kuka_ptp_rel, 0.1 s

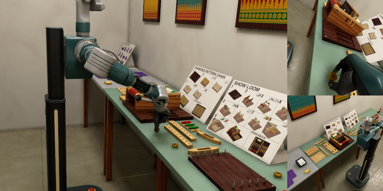R joints 64 97 -93 110 123 -41 -71, 360 -357 834, 0 0 -100, 50 87 0, 10, tips 15 29 124, 15 66 125, 7 43 69, -10 40 62, -21 39 56. Torso joints 674. Base. Camera -181 -1612 1348, 33 91 -25, 94 -33 5

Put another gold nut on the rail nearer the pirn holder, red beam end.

PTP_REL {A1 0.59, A2 -1.18, A3 1.76, A4 1.75, A5 -1.88, A6 -1.99, A7 2.39}
GRIP(0.0)
SET_middle({middle_x 0.0, middle_y 0.1, middle_z -1.9})
SET_ring({ring_x 0.0, ring_y 0.0, ring_z -0.9})
SET_little({little_x -0.9, little_y 0.3, little_z -0.6})
